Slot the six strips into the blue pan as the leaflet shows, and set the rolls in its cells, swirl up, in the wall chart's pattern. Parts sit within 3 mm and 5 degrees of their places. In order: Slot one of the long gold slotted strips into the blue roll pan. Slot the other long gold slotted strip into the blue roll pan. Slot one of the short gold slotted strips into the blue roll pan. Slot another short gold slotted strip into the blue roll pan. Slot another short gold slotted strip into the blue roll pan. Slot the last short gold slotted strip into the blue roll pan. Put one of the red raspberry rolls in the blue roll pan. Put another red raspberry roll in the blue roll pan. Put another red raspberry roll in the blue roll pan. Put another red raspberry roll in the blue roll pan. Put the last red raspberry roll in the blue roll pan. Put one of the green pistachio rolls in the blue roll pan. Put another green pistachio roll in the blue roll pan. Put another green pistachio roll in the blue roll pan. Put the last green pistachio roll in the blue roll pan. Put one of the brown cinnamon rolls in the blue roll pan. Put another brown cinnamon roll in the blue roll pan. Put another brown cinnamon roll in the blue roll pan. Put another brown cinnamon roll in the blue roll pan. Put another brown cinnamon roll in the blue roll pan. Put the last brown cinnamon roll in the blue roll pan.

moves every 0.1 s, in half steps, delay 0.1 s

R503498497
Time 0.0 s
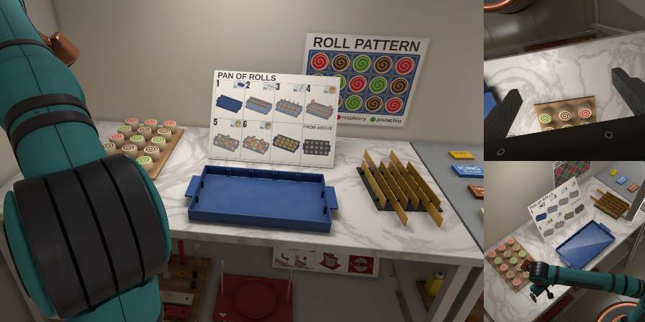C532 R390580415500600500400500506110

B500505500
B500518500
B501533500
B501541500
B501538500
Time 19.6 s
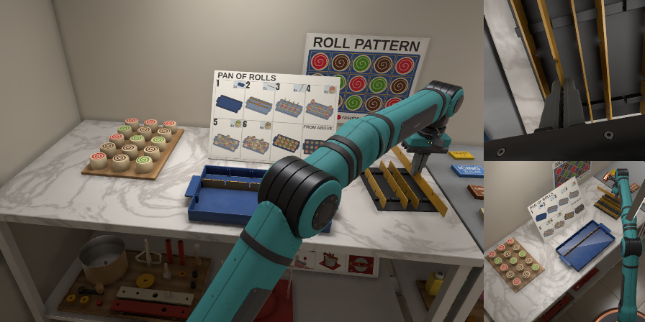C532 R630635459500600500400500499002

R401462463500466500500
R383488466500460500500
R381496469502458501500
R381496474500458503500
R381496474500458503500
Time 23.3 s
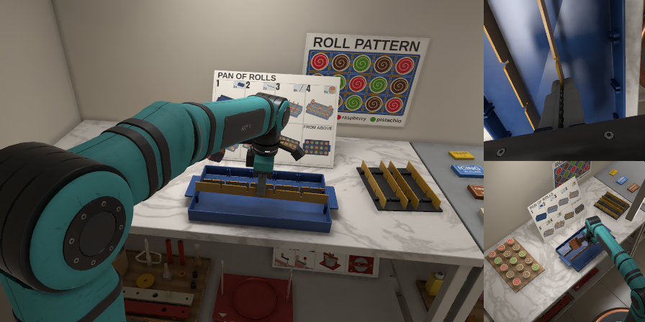C532 R516638433497600500490500401002

R498502493
R498502493
R498504493
R499506494
R500508497500502500500
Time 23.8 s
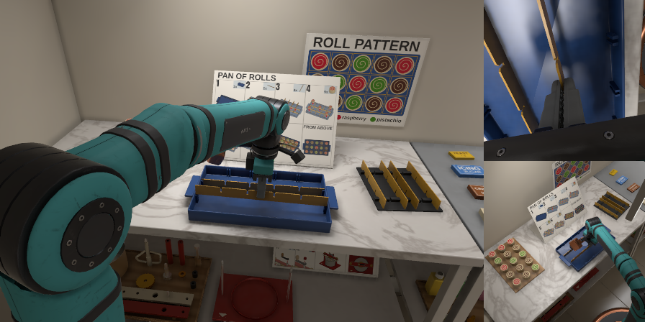C532 R516640432497600500490500401002

R499506502
R499504502
R497504503
R499504502
R498506499500500497500
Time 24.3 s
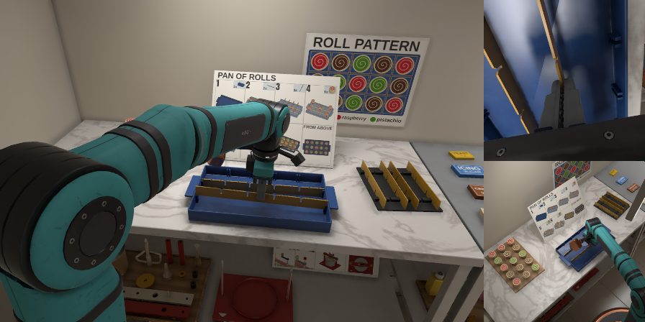C532 R516642433497600500489500401002

R498508496
R498510496500500497500
R498510499500500497500
R498510499500500497500
R498510499
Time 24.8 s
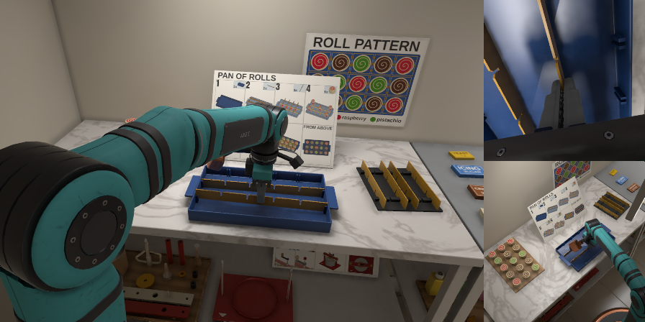C532 R516644433499600500489500401002

R498510499501500498500
R498508499
R498504499
hold
hold
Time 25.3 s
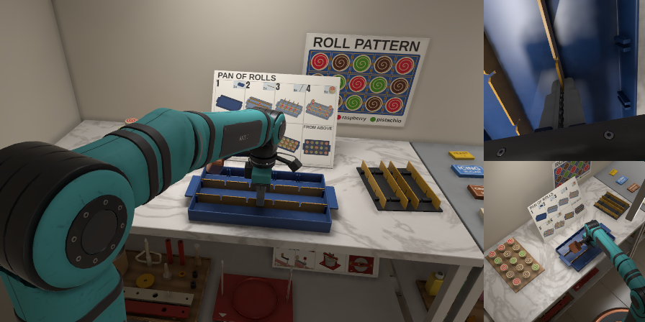C532 R516646433500600500489500401002

R498500499500500500514
hold
hold
R497492497
R498466496
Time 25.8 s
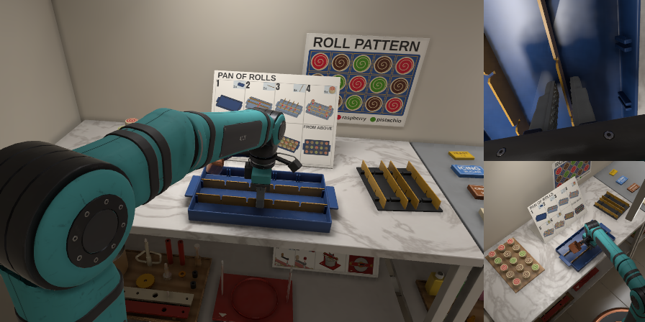C532 R516647433500600500489500401016

R501436498500502500500
R516412503500508500500
R535412511500518500500
R558438517500528500500
R576470521500538500500
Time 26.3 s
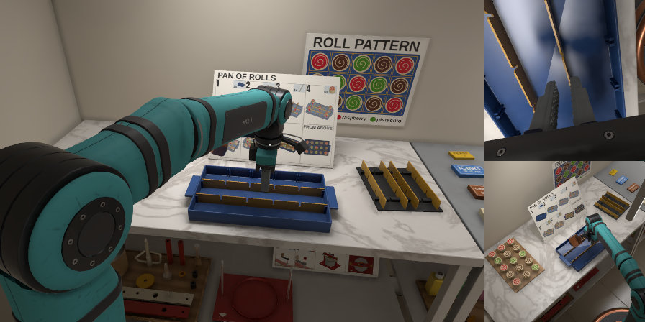C532 R520632434500600500482500402016

R586492524500542500500
R589498524500544500500
R587498523500542500500
R587498523498542499500
R586498524500542497500
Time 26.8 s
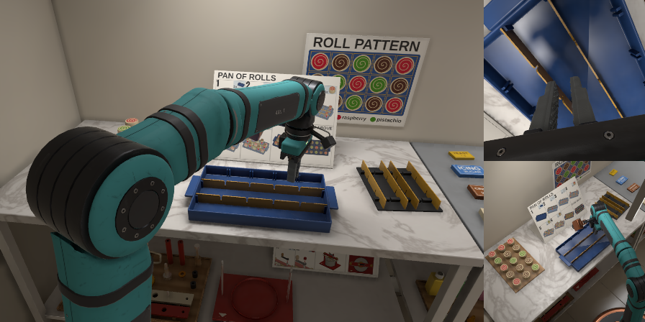C532 R539630440499600500451500413016

R586498524500544497500
R586498524501544498500
R586496524501542498500
R586498524501542498500
R586498524501542498500
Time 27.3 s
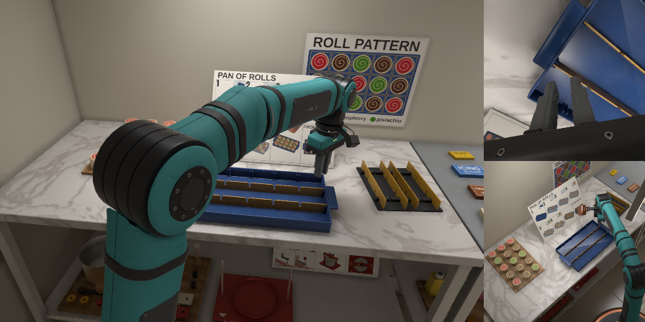C532 R559630447499600500425500434016

R586498524500542500500
R586498524500542500500
R586498524498542499500
R586496524500542497500
R586496524500544497500
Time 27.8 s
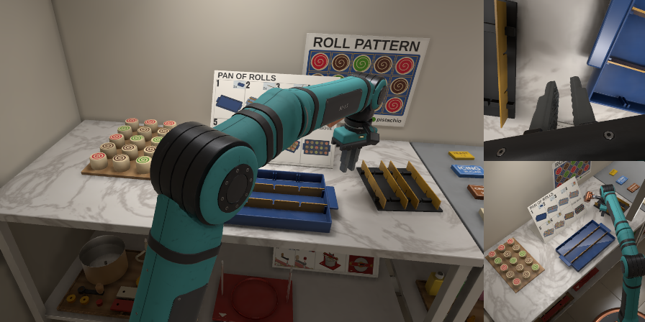C532 R579630453499600500407499464016

R586498524501544498500
R582506523501542498500
R576516521501538498500
R555532515500528500500
R534542510500516500500
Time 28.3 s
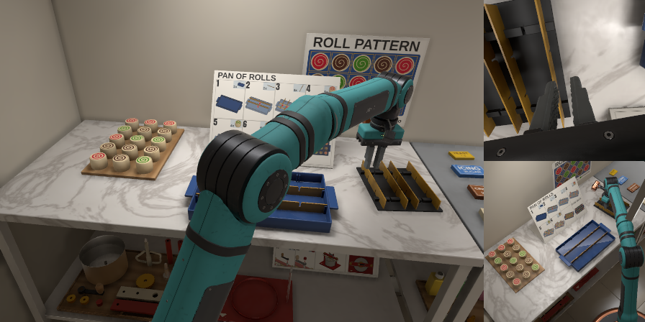C532 R598632459500600500400500496016

R514534501
R504516498500502497500
hold
hold
hold
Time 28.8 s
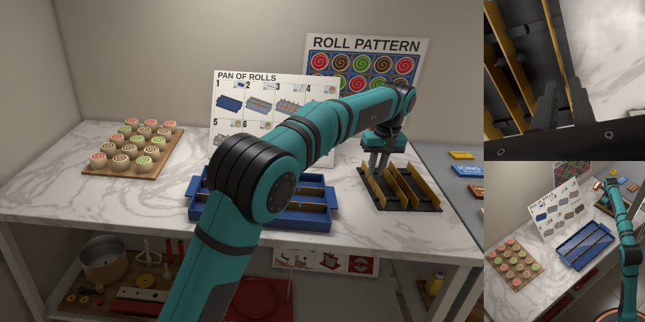C532 R602638460500600500400500501016

R498514499
R498530499
R498540499
R498536499
R498522499
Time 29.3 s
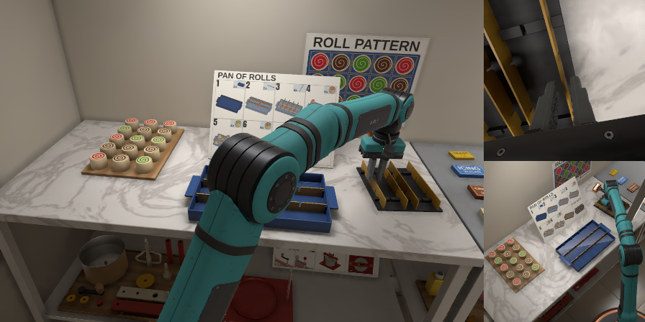C532 R602644460500600500400500501016

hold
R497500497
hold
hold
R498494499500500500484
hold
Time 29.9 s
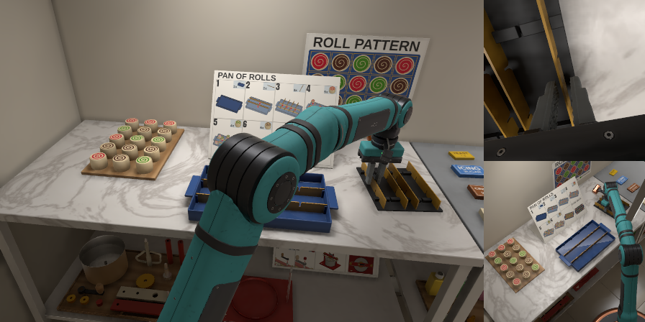C532 R602646460500600500400500501016

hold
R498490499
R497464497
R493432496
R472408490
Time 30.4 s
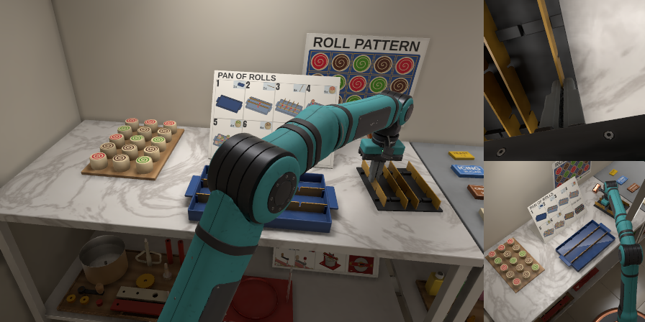C532 R602643460500600500400500501002

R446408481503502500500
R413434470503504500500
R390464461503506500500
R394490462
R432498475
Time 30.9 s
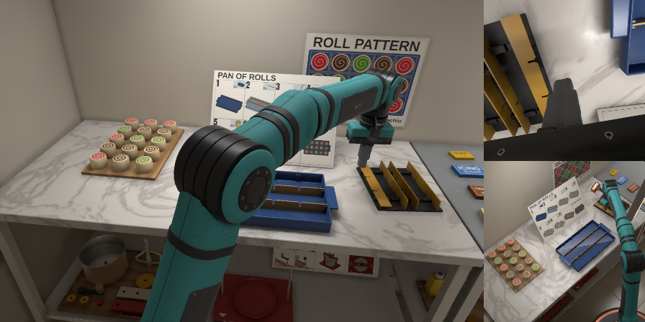C532 R585628454500600501400500504000

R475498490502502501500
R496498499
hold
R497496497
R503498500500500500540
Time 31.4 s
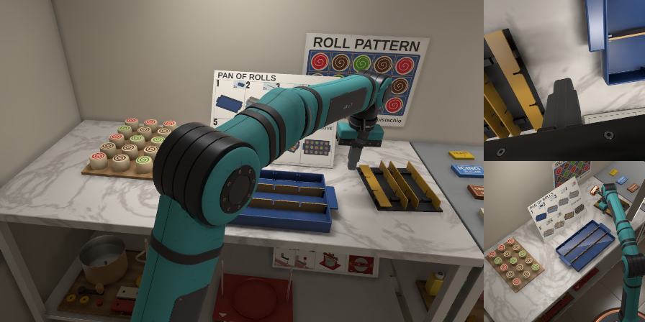C532 R580628452500600502400500505000

R528506507500498500540
R557514516498498499536
R585522523498496499500
R595526526497496500500
R587522523498496499500
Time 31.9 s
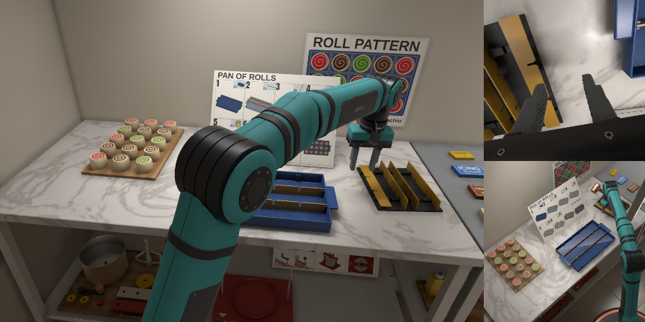C532 R591632456500600501400500503044

R568516518498496499500
R536506509
R516500503
hold
hold
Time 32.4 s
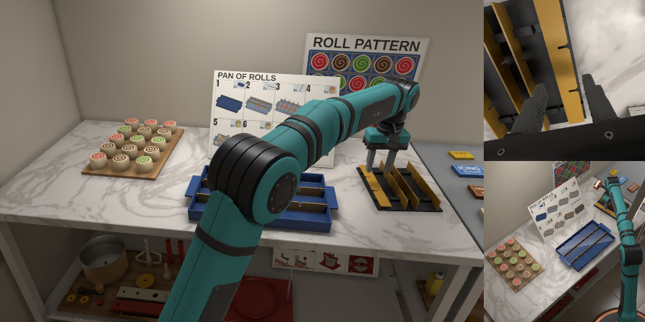C532 R603635459500600500400500501044

hold
R497516500
R497536500
R497548500
R497546497
R497538497
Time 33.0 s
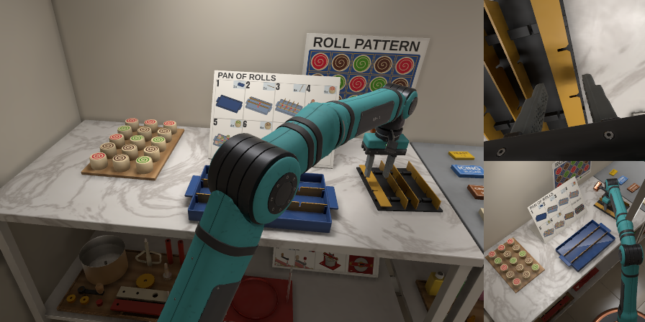C532 R603641459500600500400500501044

R497532497
R498518499
hold
hold
R498496499
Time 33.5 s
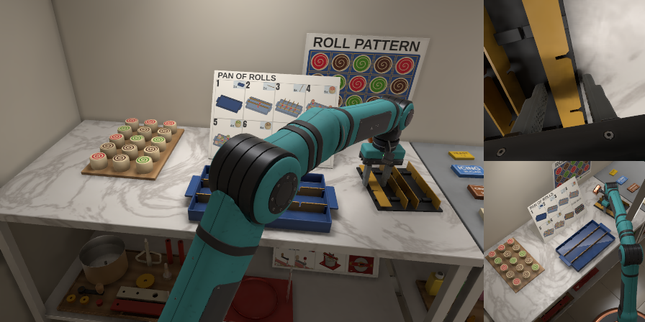C532 R603647459500600500400500501044

hold
R498496499500500500460
R498496499500500500460
R498496499500500500466
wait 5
R497490497
R497466497
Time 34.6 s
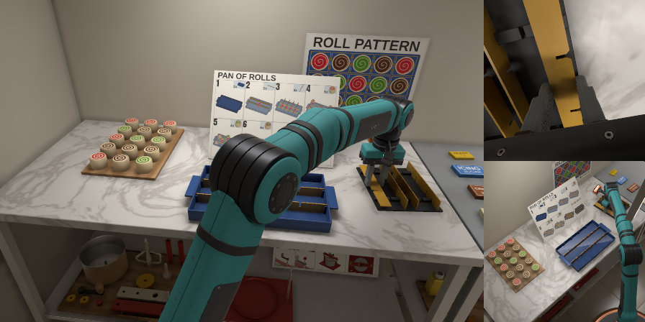C532 R603647459500600500400500501029

R495438496
R479418491
R456416484500502500500
R424442473500504500500
R400470464500506500500
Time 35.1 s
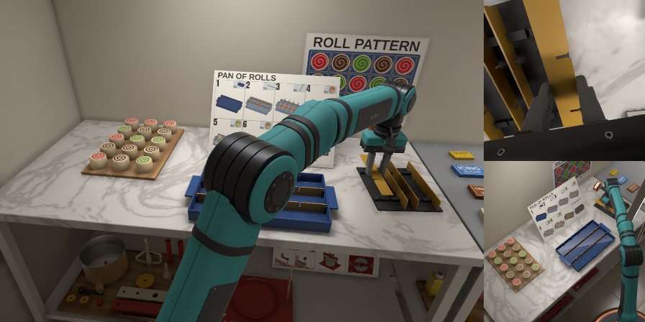C532 R600635458500600500400500501029

R388492460500506500500
R385496457
R385498457500506500500
R384498459
R385496460502506501500
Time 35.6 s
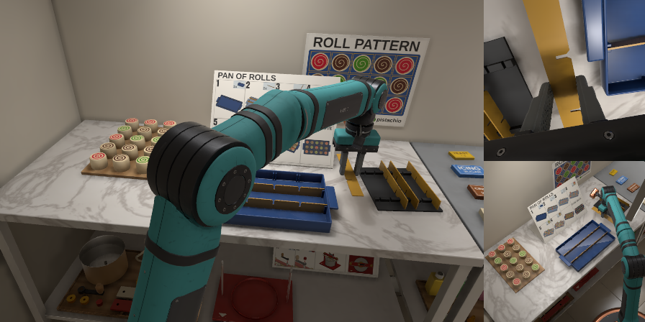C532 R576632449501600500400501505029

R387498458500506503500
R393504461
R403514464499504502500
R432526475
R465538486500502500500
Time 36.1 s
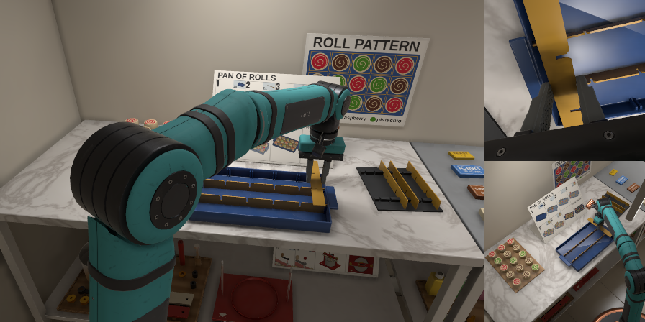C532 R551633440500600500400500510029

R488542495
R497540497
R497524497
hold
hold
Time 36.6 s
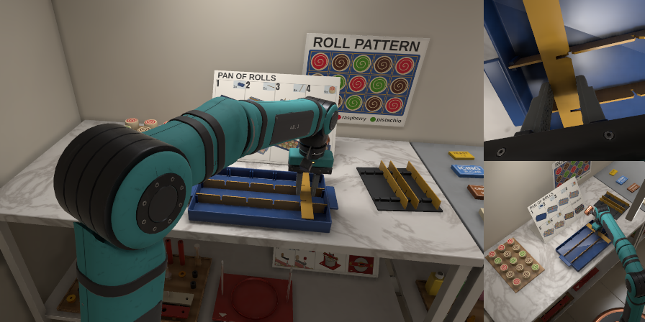C532 R547642438500600500401500510029

hold
R498496499500500500527
R498494499
hold
R498492499
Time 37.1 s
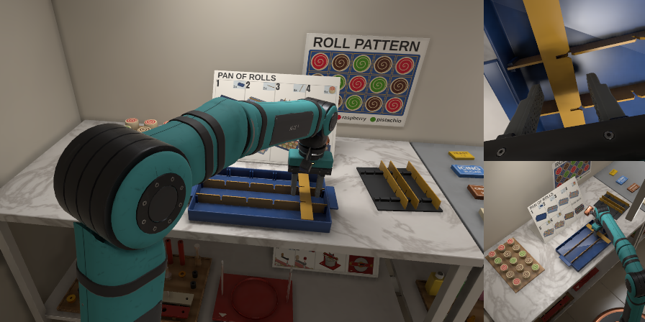C532 R547642438500600500401500510056

R498474499502500504500
R500454497504500511500
R503452497504500524500
R504464498503500534500
R506480499504500542500
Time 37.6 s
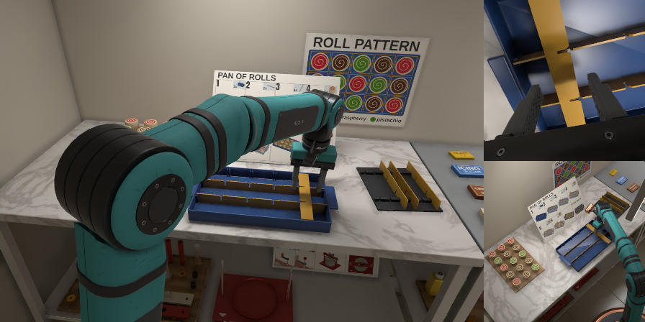C532 R547636438494600501401493510056

R504486498506500544500
R504488498507500545500
R503488497506500544500
R504490498506500544500
R504490498506500544500
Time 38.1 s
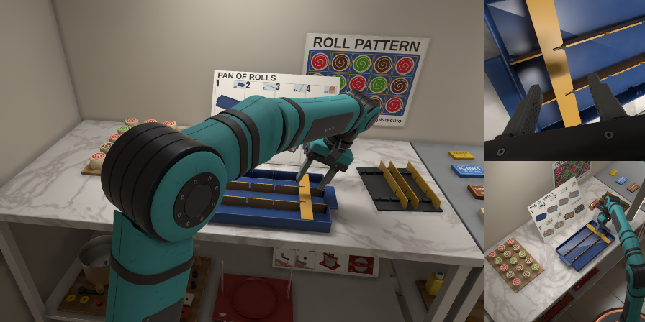C532 R549633438461592504408461509056

R505490497506500544500
R505492497506500544500
R505498497504500539500
R504502498505500532500
R501508498502500520500
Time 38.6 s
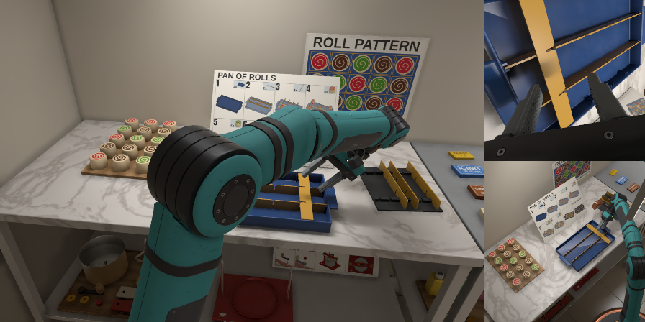C532 R550632438433574507427433507056

R498510499501500511500
hold
hold
hold
hold
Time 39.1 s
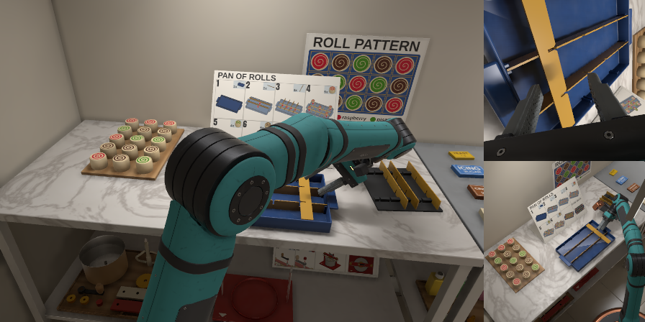C532 R551634438426567508434425507056

hold
R487508497
R477518497
R467524499
R466526500
R467524502
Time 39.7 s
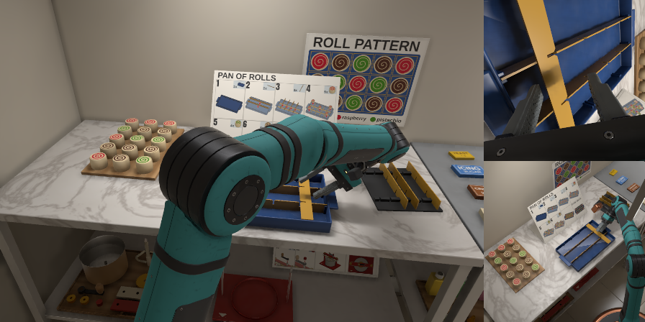C532 R547637438426567508434426507056

R470522501
R479514501
hold
hold
hold
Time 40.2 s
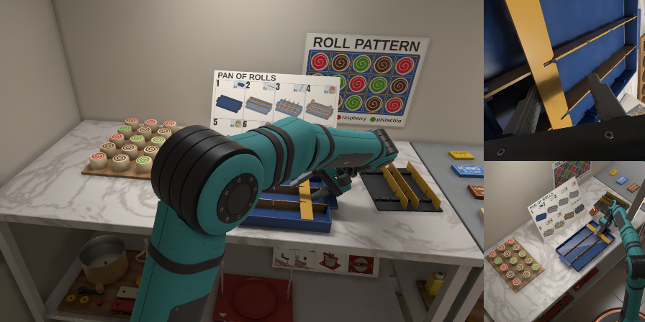C532 R542642438426567508434426507056

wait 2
R498496499500500500460
R498494499500500500460
R498494499500500500460
R498496499501500498473
hold
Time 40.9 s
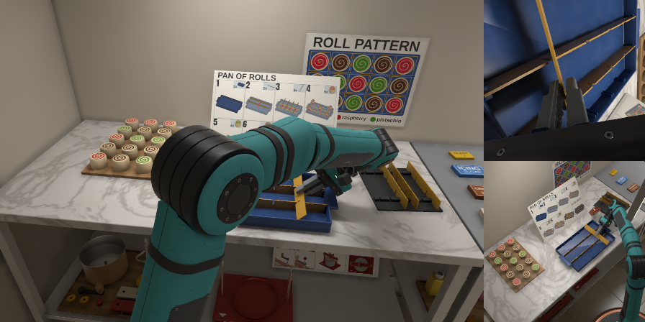C532 R542641438426567508434426507002

hold
hold
R498492499
R498466499
R497440497498500499500
R497432497497500487500
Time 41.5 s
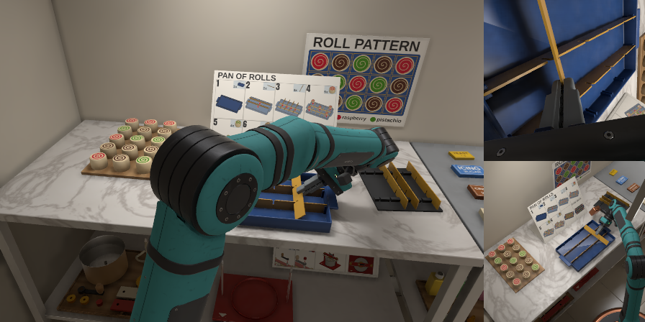C532 R542640438426567508433426507001

R498442499498502475500
R498464499498502465500
R498480499498502459500
R498494499497500456500
R500498500497500456500
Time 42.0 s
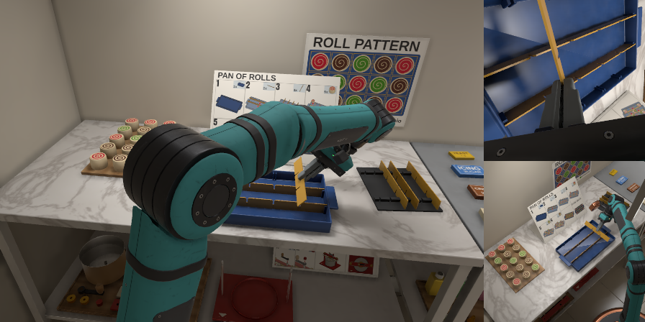C532 R542629438440580508421440509001

R501500498499500457500
R501500498498500459500
R501502498498502459500
R500502500498502459500
R501504498498502462500
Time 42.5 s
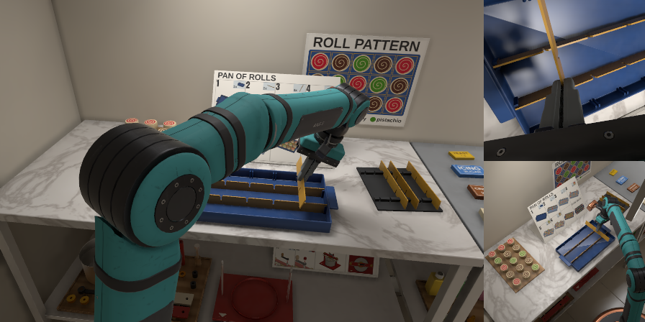C532 R543630439470595506405469510001

R500504497498500465500
R501508498497500469500
R498510499499500473500
R498512499500500482500
R498510499500500490500
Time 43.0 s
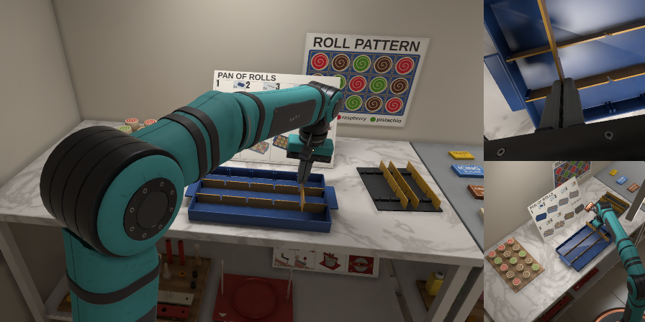C532 R543632439496600505401495511001

R500506497499500494500
hold
hold
hold
R498498499
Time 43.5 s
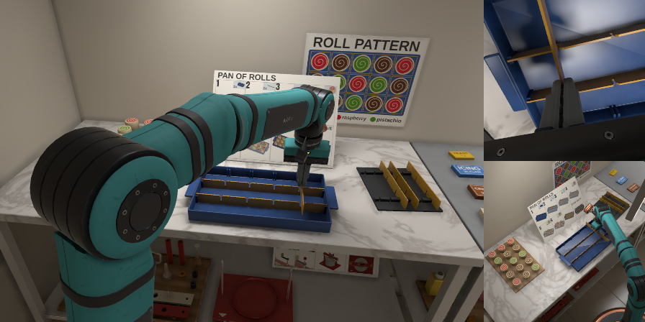C532 R543634439501600505401500511001

hold
R498494499499500502500
R497488497496500502500
R497488497494500501500
R497490497494500501500
R497492497494500501500
hold
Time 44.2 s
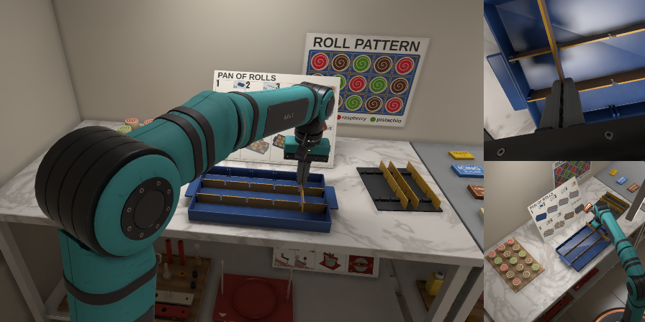C532 R543632438500600501401500511001

hold
hold
R498498499500500500506
R498504499
R498508496
R498510496
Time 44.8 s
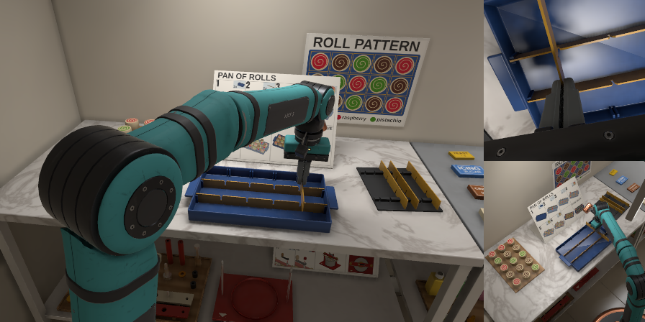C532 R543632438500600500401500511002

R500510497
R498510499
R498512499
R498510499
R498510499
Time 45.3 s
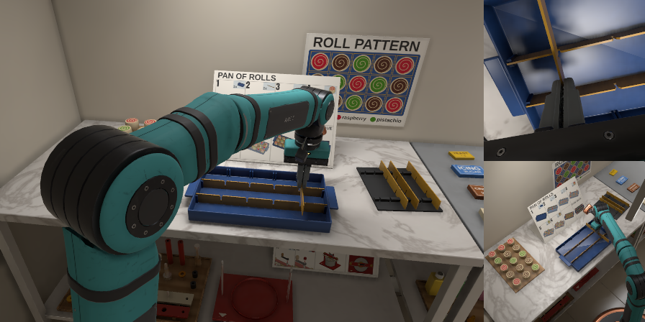C532 R543636438500600500401500511002

R500508500
R497506500
R494502501
R493500499
R494502498
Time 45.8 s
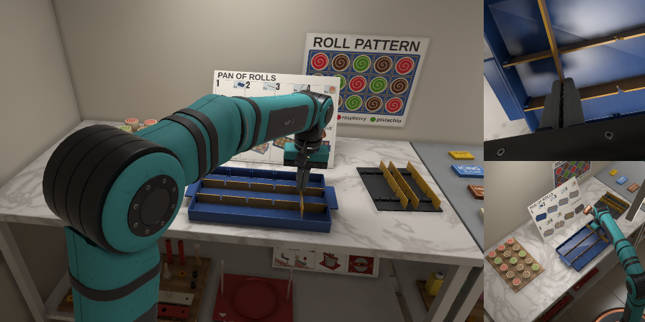C532 R543638439500600500401500511002

R497506497
R498508499
R500508497
R501504498
R503502497500500500506
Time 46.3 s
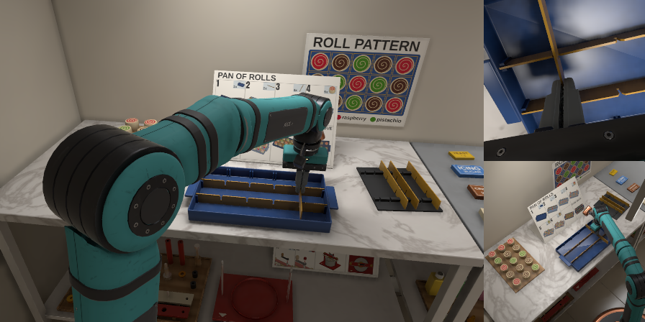C532 R543640439500600500401500511002

R503502497
R500504497501500498500
R497506497504500498500
R496508499
R496510499506500499500
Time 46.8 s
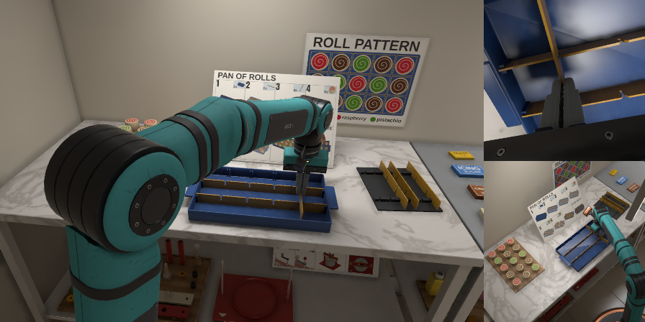C532 R543641438500600501401500511002

R497510497504500498500
R498510496504500498500
R500510497504500498500
R498510499
R498508499
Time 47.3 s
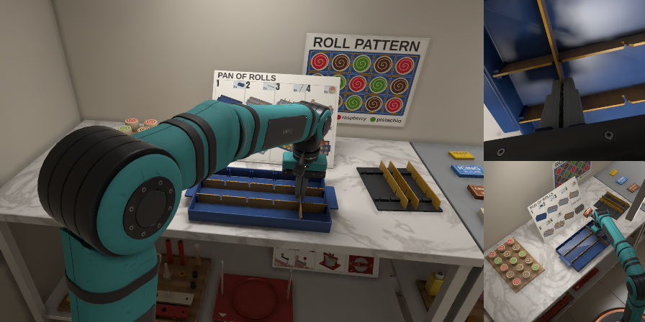C532 R543644438501600504401500511002

hold
hold
R498500499500500500514
hold
R498498499
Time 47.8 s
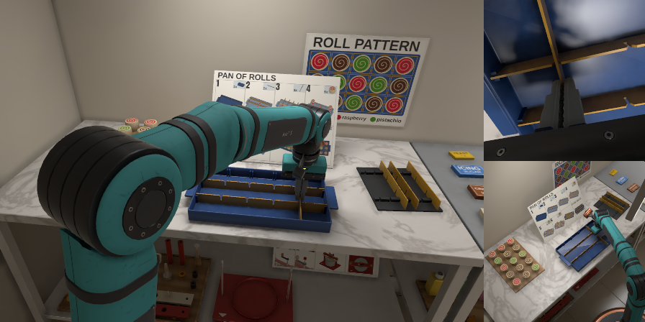C532 R543645438501600505401500511012

R497490497
R497466497
R501438498
R523418506
R549418512499498502500
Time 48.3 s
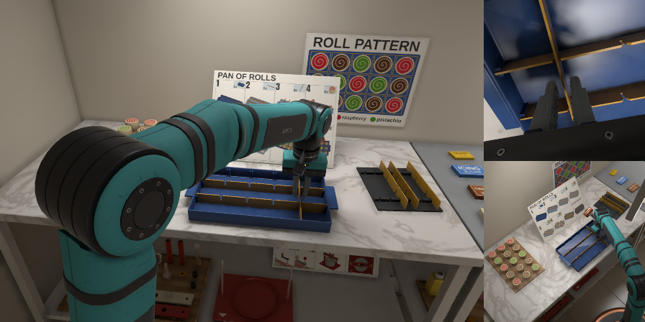C532 R543641438501600505401500511016

R583444522
R605474527497496500500
R617494531497496500500
R621498532498494499500
R622498531498494499500
